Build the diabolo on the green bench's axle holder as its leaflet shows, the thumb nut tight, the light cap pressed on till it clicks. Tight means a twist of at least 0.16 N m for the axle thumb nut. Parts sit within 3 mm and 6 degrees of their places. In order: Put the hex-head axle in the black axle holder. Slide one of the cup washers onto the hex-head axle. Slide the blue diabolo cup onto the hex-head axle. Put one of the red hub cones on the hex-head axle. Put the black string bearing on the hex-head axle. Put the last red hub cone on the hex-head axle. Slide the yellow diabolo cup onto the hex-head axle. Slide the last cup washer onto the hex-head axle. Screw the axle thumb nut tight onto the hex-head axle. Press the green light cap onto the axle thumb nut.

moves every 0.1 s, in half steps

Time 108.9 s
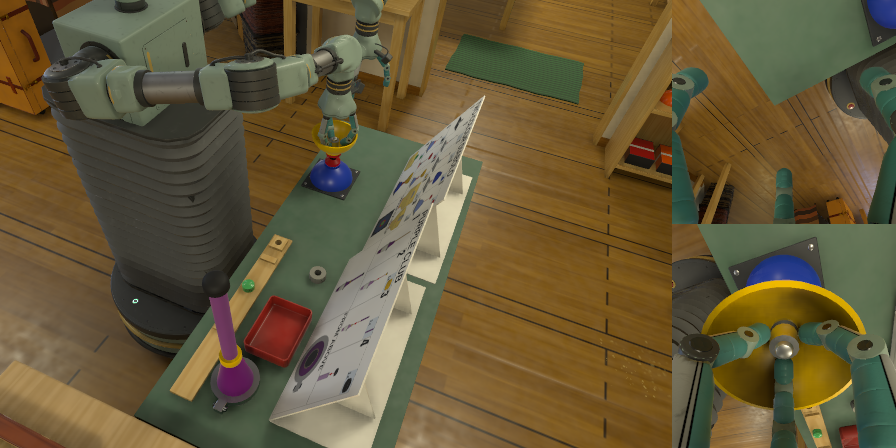C547 R514692499500600500544500410028t500478647i520511647m481511647e470622445 L532681550500600500461500408133t500575647i564463647m435463646e496621611

R496496499500366500500
R498496499500366500500
R498498499500374500500
R496498499500412500500
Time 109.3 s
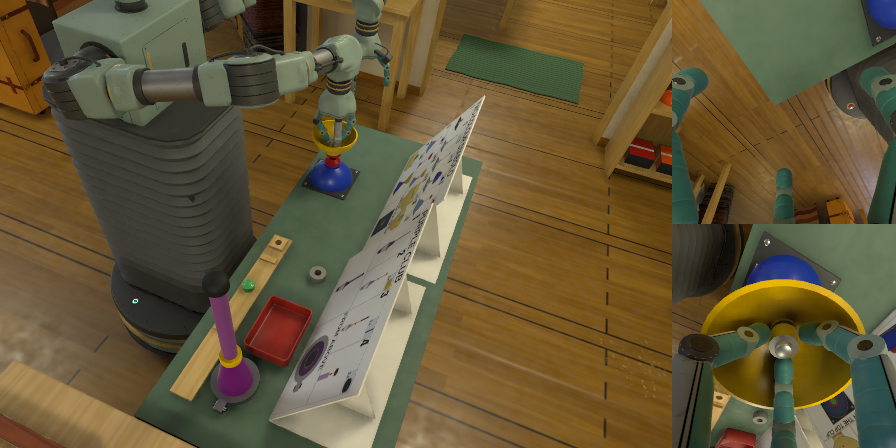C547 R514692499500600500594500466028t500478647i520511647m481511647e470620445 L532680550500600500461500408133t500575647i564463647m435463646e496621611

R496498499500454500500
hold
Rt500505500i496498500m504498500
Rt500506500
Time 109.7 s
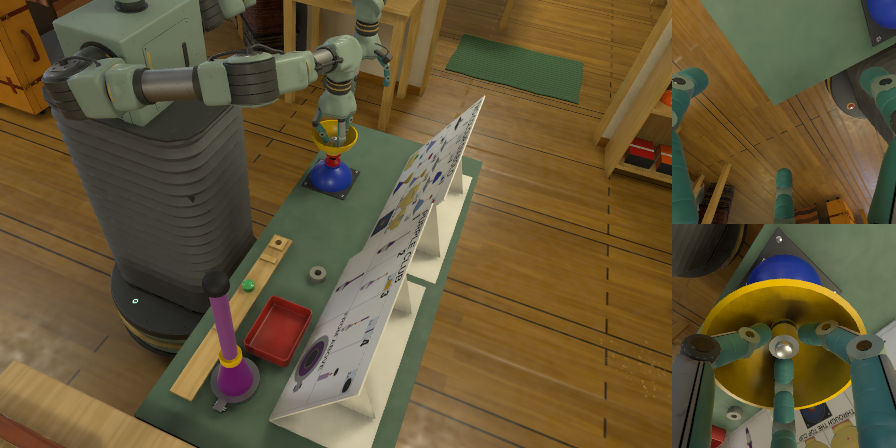C547 R514692499500600500597500478025t500480647i518511647m482510647e470619446 L532680550500600500461500408133t500575647i564463647m435463646e496621611

Rt500506500i496497500m505497500
Rt500501500i495497500m501500500
Rt500504498i495497498m505497498
Rt500509495i490494494m511493494
Rt500513493i486492491m515491491
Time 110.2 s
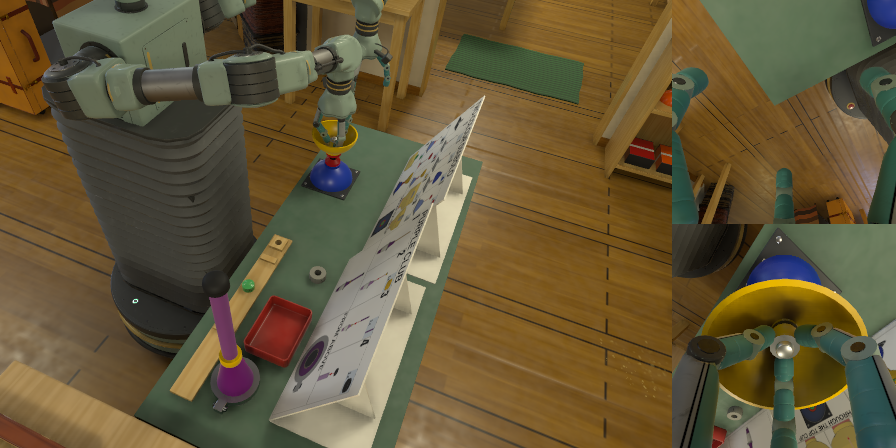C547 R514692499500600500597500478020t500483647i516509647m484509647e470619446 L532680550500600500461500408133t500575647i564463647m435463646e496621611

Rt500510496i489493494m512493494
Rt500509496
hold
hold
R498498499500514500500
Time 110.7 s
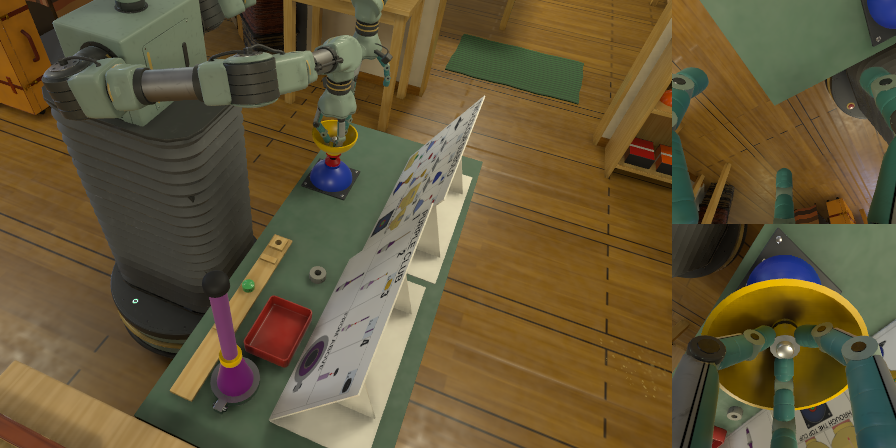C547 R514693499500600500597500477019t500483646i516509646m484509646e470619446 L532680550500600500461500408133t500575647i564463647m435463646e496621611

R496498499500534500500
R496498499500570500500
R496498499501600498500
R498498499501620498500
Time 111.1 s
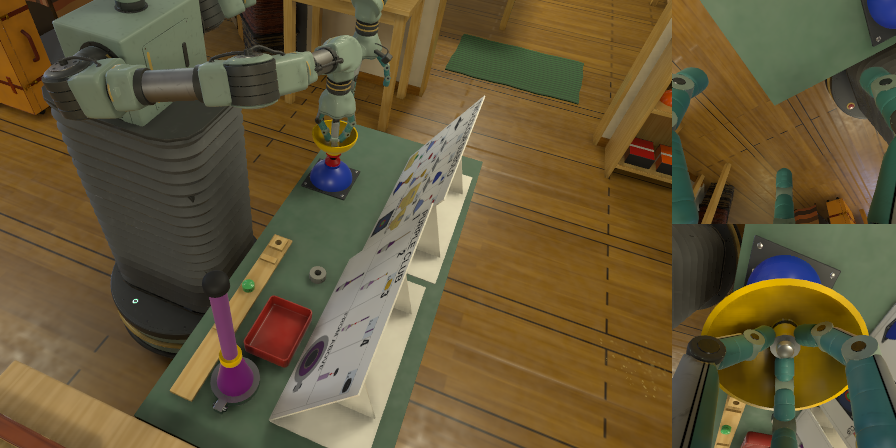C547 R514693499500600500579500438019t500483647i516509646m485509646e470620445 L532680550500600500461500408133t500575647i564463647m435463646e496621611

R499498497500628500500e503518499
R497498497500630500500t500511495i486494493m512492493
R497498497500632500500t500512495i485493492m513491493
R496498499498630499500t500513494i483492491m515490492
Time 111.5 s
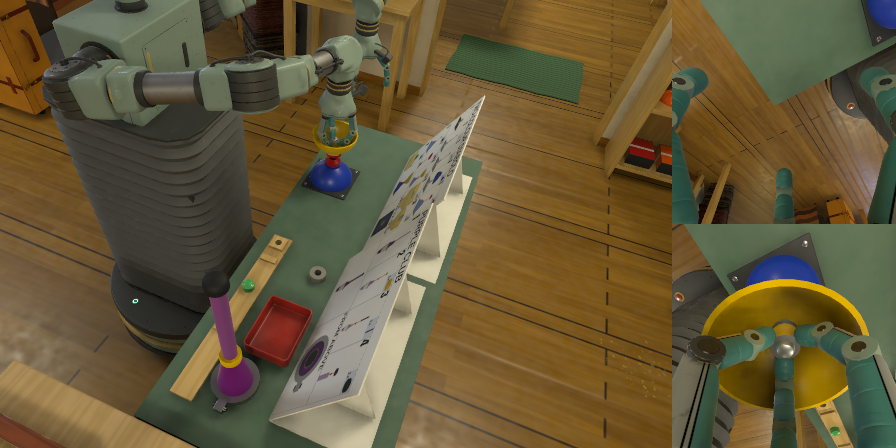C547 R514693499500600500513500401019t500483646i516509646m485509646e470622445 L532680550500600500461500408133t500575647i564463647m435463646e496621611

R496498499498630499500
R496498499501630498500
R496496499501632498500
R496496499501632498500e504522499
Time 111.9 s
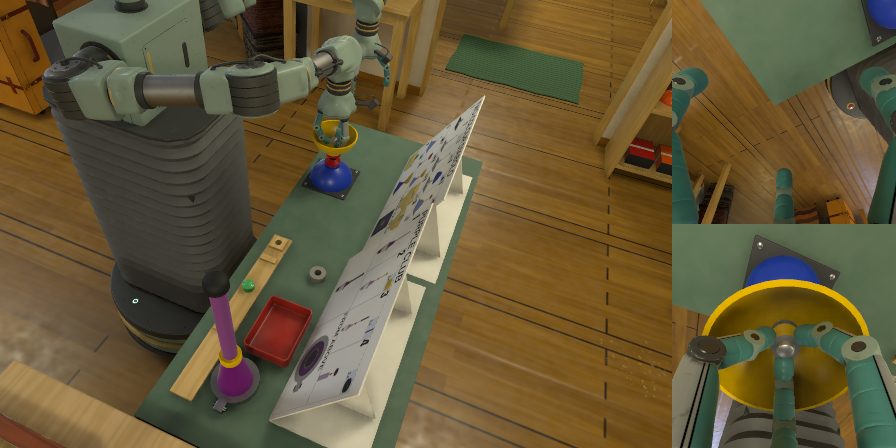C547 R514693499500600500439500420019t500483646i516509646m485509646e470624444 L532680550500600500461500408133t500575647i564463647m435463646e496621611

R496498499500630500500
R498498499500630500500
R496496499500630500500
R496496499498630499500
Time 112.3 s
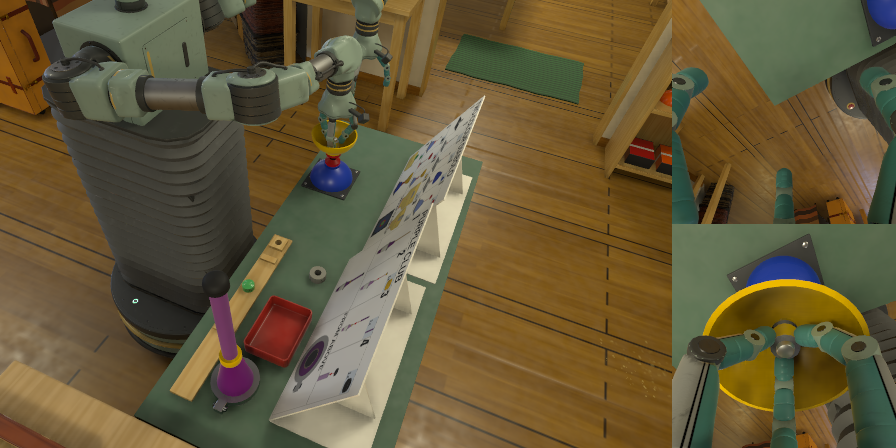C547 R514693499500600500401500486019t500483646i516509646m485509646e471627443 L532680550500600500461500408133t500575647i564463647m435463646e496621611

R496496499500630500500
R496496499500630500500
R496496499500630500500
R496496499498630499500e501528503
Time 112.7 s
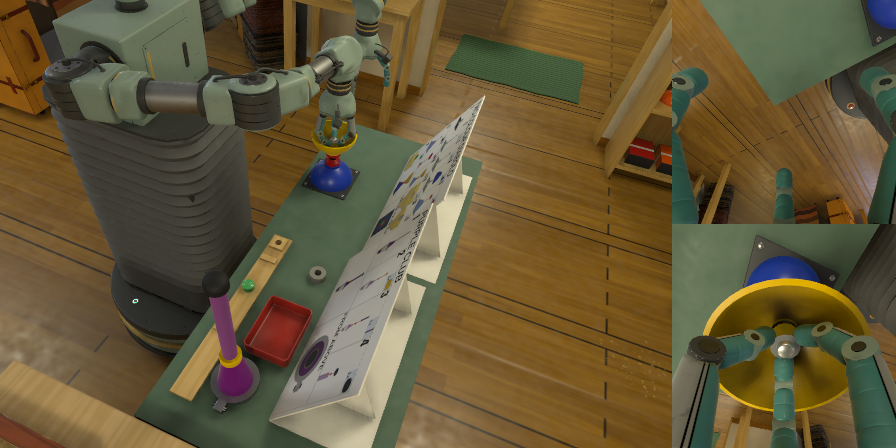C547 R514693499500600500420500559019t500483646i516509646m485509646e471630443 L532681550500600500461500408133t500575647i564463647m435463646e496621611

R496496499498632499500
R496496501500632500500
R497496501501630498500
R496496499501630498500
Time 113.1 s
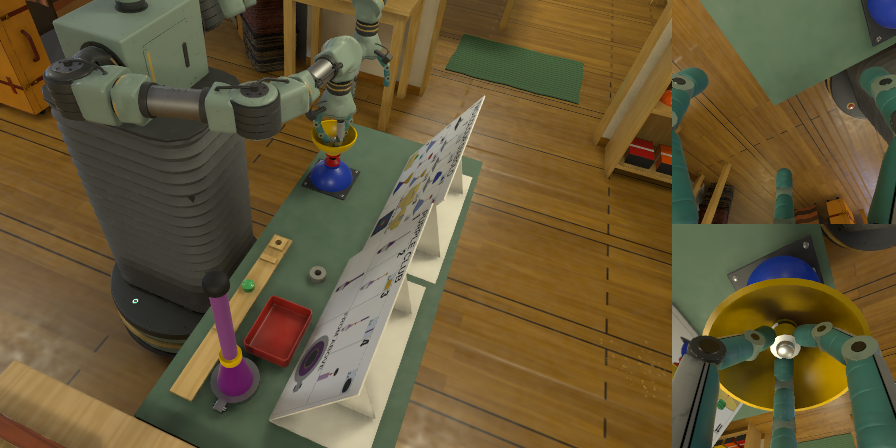C547 R514693499500600500485500599019t500483646i516509646m485509646e471634443 L532680550500600500461500408133t500575647i564463647m435463646e496621611

R496496499500630500500
R496496499500630500500
R498496499500630500500
R497496501500630500500
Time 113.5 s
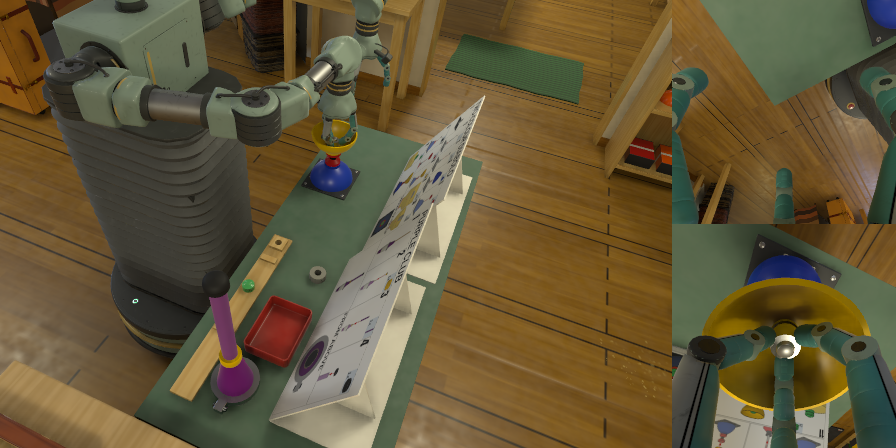C547 R514693499500600500559500581019t500483646i516509646m485509646e471638443 L532680550500600500461500408133t500575647i564463647m435463646e496621611

R496496499500624500500t500510496i487494494m511493494
R496496499500588500500t500503499i495498498m504497498
Rt500499500i501500500m499500500
Rt500498500i502501500m498501500
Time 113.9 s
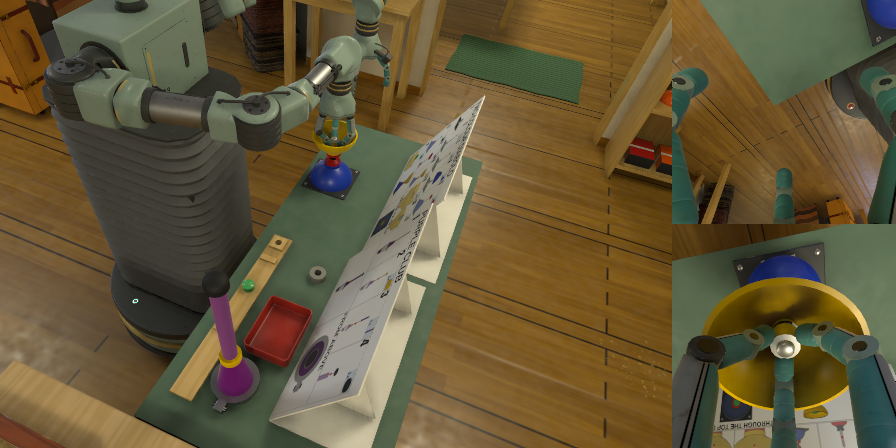C547 R514693499499600500589501545022t500482647i518509647m484509647e471641443 L532680550500600500461500408133t500575647i564463647m435463646e496621611

Rt500497500i502502500m497502500
Ri502502500
Rt500498500
Rt500498500i500500499
hold
Ri499500500
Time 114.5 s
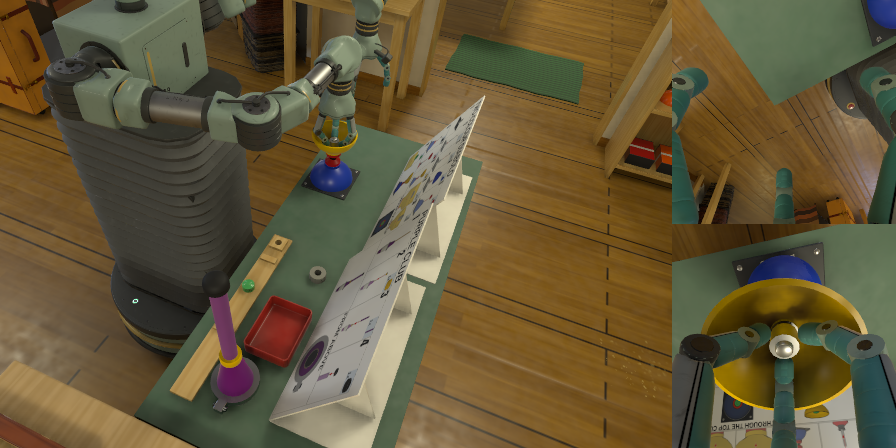C547 R514693499499600500590501545028t500478647i519511647m481511647e471641443 L532680550500600500461500408133t500575647i564463647m435463646e496621611

Ri500500501
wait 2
R498498499500456500500
R498498499500412500500
R498496499501380498500e501482503
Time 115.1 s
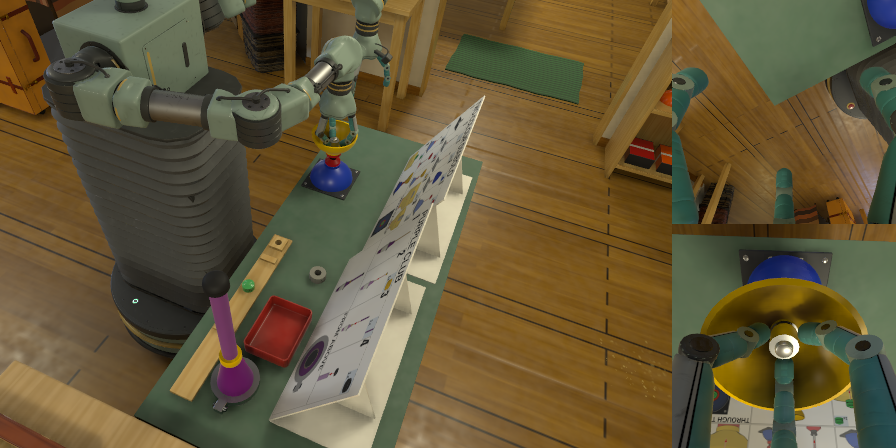C547 R514693499499600500572501570028t500478647i519511647m481511647e471640443 L532680550500600500461500408133t500575647i564463647m435463646e496621611

R496496499501370498500
R496496499500368500500
R496498499500366500500m499500500
R496498499500366500500
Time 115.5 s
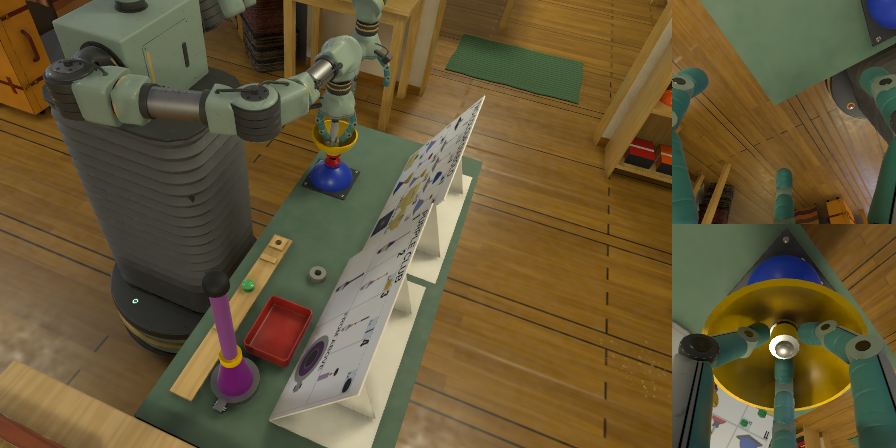C547 R514693499500600500501500600028t500478647i519511647m481511647e471636443 L532680550500600500461500408133t500575647i564463647m435463646e496621611

R496498499500366500500
R496496499500366500500
R496496499500366500500
R498496499500368500500
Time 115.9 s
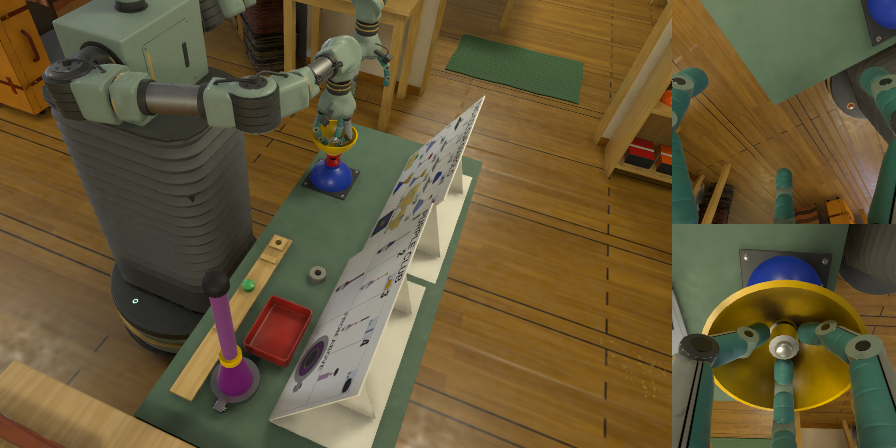C547 R514693499500600500429500570028t500478647i519511647m480511647e471631443 L532680550500600500461500408133t500575647i564463647m435463646e496621611

R498498499500368500500
R496498499500366500500e501486509
R496496499500366500500
R496496499500366500500
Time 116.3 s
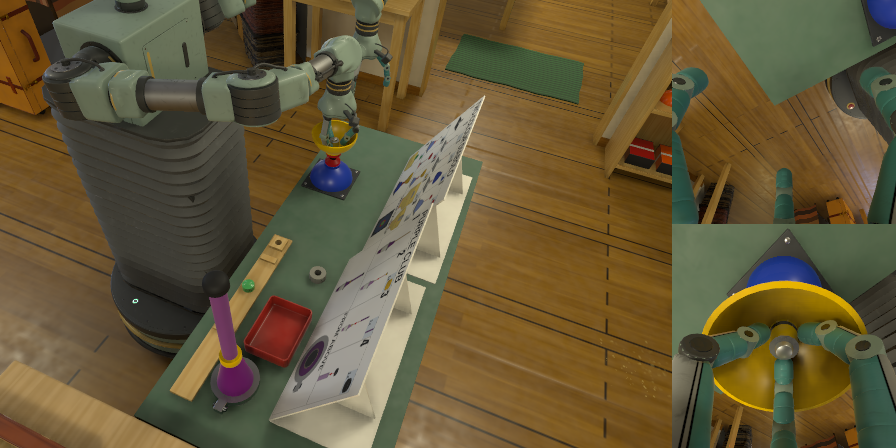C547 R514693499500600500400500498028t500478647i519511647m480511647e471628443 L532681550500600500461500408133t500575647i564463647m435463646e496621611

R496496499500366500500
R496498499500366500500
R496498499500366500500
R496498499500366500500
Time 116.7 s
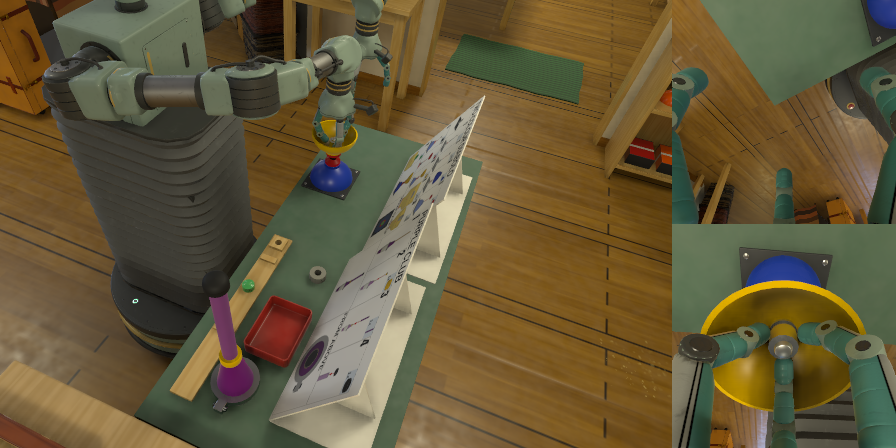C547 R514693499500600500432500427028t500478647i519511647m480511647e470624444 L532680550500600500461500408133t500575647i564463647m435463646e496621611

R498496499500366500500e501494509
R498496499500368500500
R498498499500368500500
R496498499500366500500
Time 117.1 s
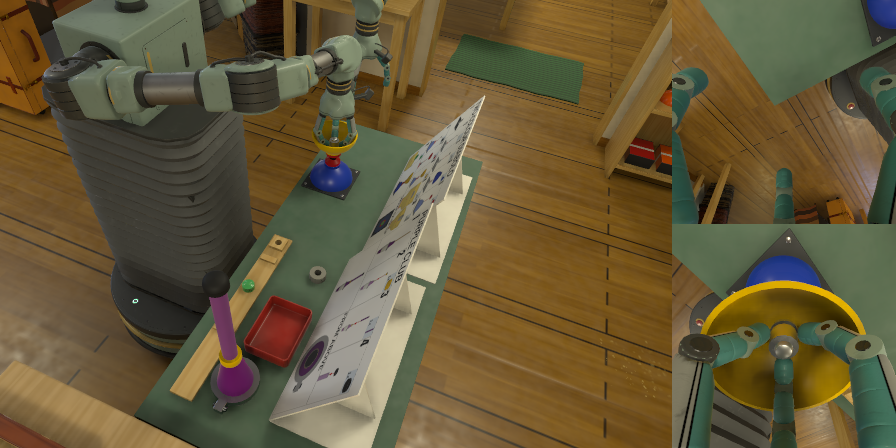C547 R514693499500600500505500400028t500478647i519511647m480511647e470622445 L532680550500600500461500408133t500575647i564463647m435463646e496621611

R496498499499366502500
R496496499499366502500
R498496499500366500500
R499496497502366501500
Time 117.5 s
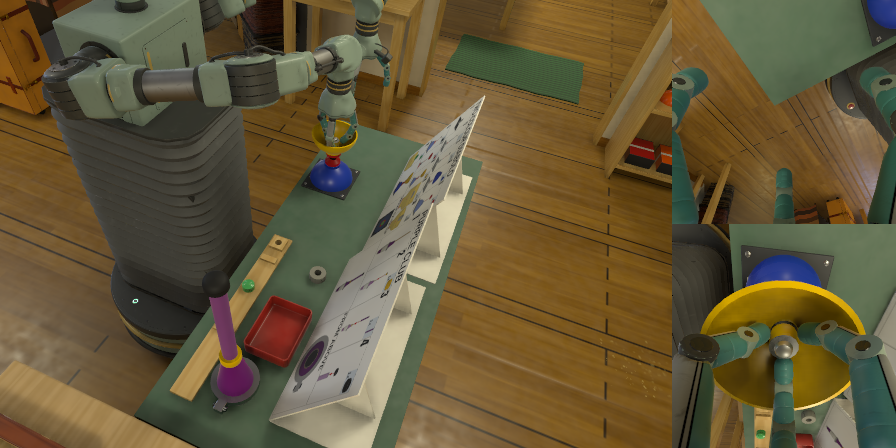C547 R514693499500600500575500434028t500478647i519511647m480511647e470620446 L532680550500600500461500408133t500575647i564463647m435463646e496621611

R496498499500374500500
R497498497500412500500
R496498499500454500500
hold
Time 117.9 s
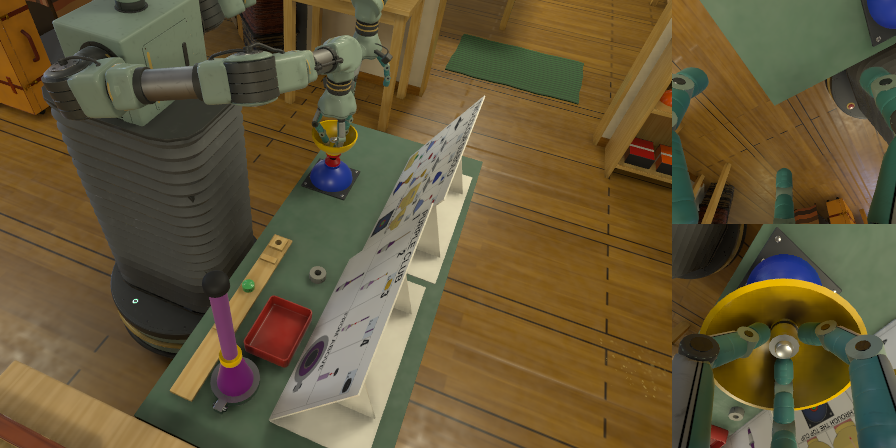C547 R514693499500600500597500477028t500478647i519511647m480511647e470619446 L532680550500600500461500408133t500575647i564463647m435463646e496621611

Rt500505500i495497500m504498500
Rt500506500m505498500
Rt500506500i494497500m505498500
Rt500501499i499499499m502499500
Rt500506497i492495496m506496497
Rt500511495i486491492m513492493
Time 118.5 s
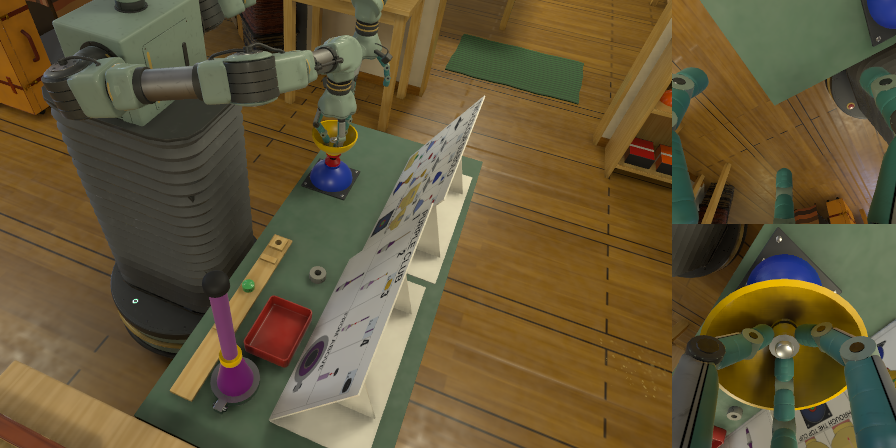C547 R514693499500600500597500478021t500482647i516509647m484510647e470619446 L532680550500600500461500408133t500575647i564463647m435463646e496621611

Rt500515493i482489489m517490490
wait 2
R496496499500514500500t500511495i485491492m513492493
R496496499500536500500t500509496i488492494m511494495
R496498499500570500500e504516501
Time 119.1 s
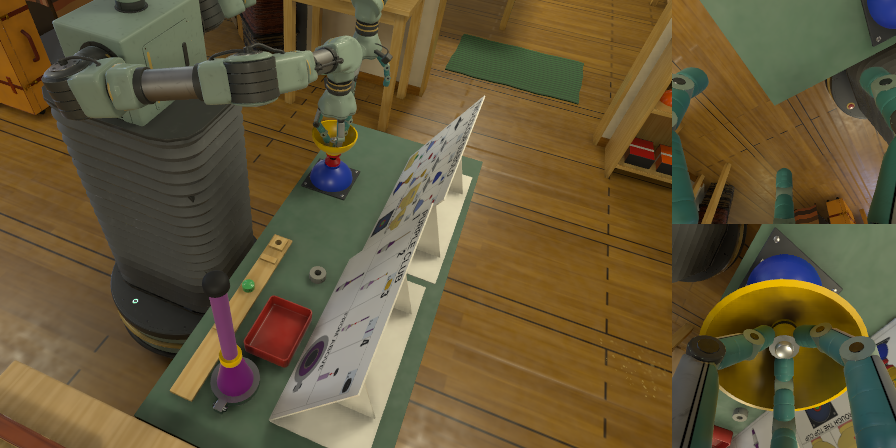C547 R514693499500600500595500470019t500483647i515509647m484509646e470619446 L532680550500600500461500408133t500575647i564463647m435463646e496621611

R496498499501600498500
R498498499501620498500
R498498499501628498500
R498498499500630500500t500511495i485492492m512492493
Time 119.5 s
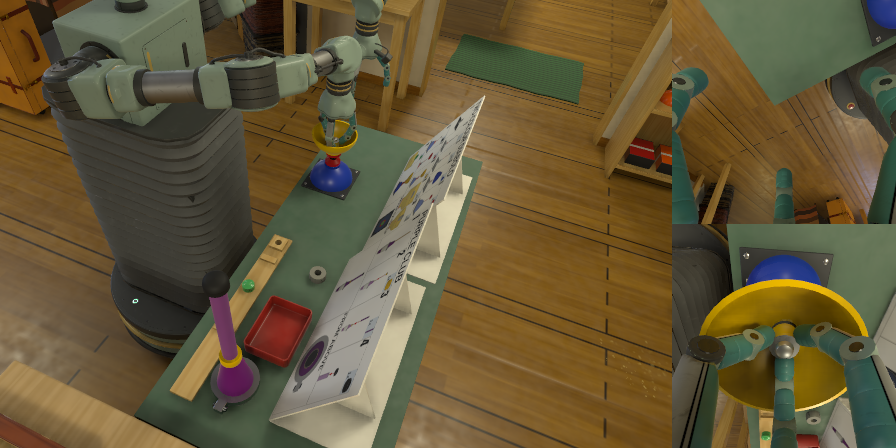C547 R514693499500600500558500418019t500483647i516509647m485510646e470621445 L532680550500600500461500408133t500575647i564463647m435463646e496621611

R496496499500630500500t500512494i484491491m514491492
R496496499500630500500t500514494i482490490m515490491
R496496499500630500500
R496496499500630500500
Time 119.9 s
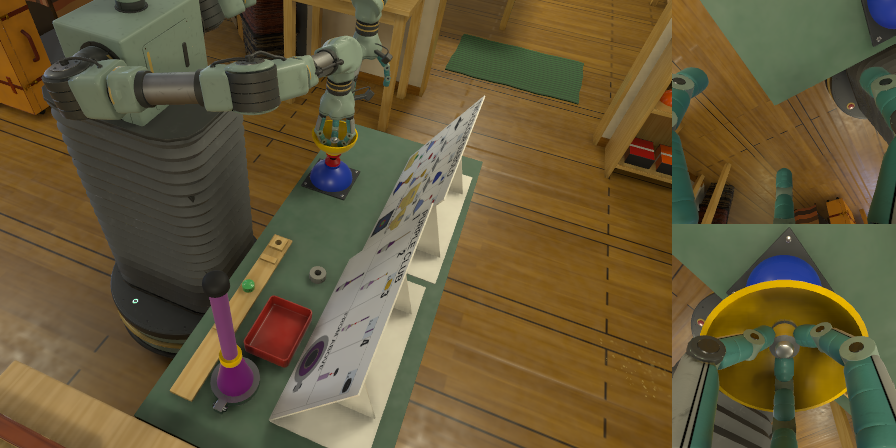C547 R514693499500600500484500401019t500483647i516509647m485509646e470623445 L532681550500600500461500408133t500575647i564463647m435463646e496621611

R496496499500632500500e504520501
R496496499499632497500
R496496499498630499500
R496496499498630499500
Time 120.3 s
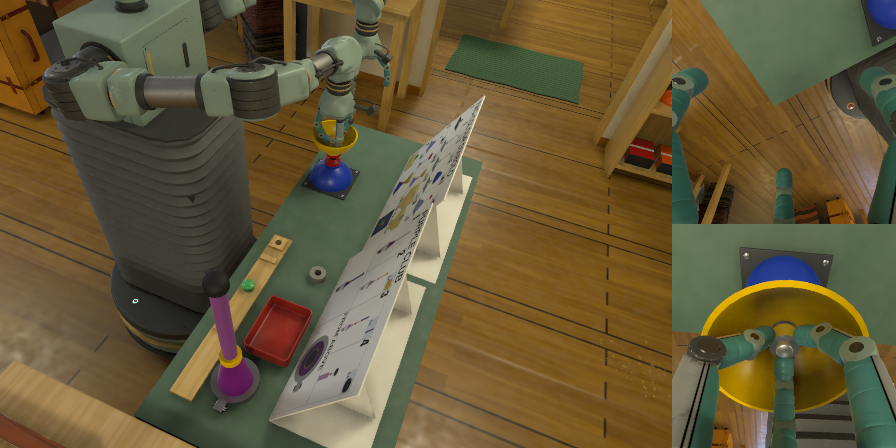C547 R514693499500600500419500441019t500483647i515509647m485509646e470625444 L532681550500600500461500408133t500575647i564463647m435463646e496621611

R496496499500630500500
R496496499501630498500
R496496499501630498500e504524501
R496496499500630500500
